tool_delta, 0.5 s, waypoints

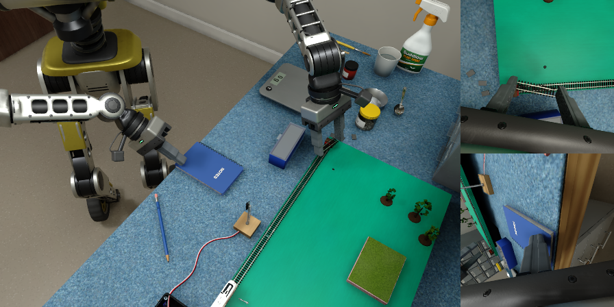R -118 742 552, 74 64 -23, -61 77 19, 0. L 236 663 545, 23 94 -26, -76 0 -65, 62. Camera 770, 1 79 61, 100 -1 0

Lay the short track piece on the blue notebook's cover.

R500503503499500500500 L466545484485499540497
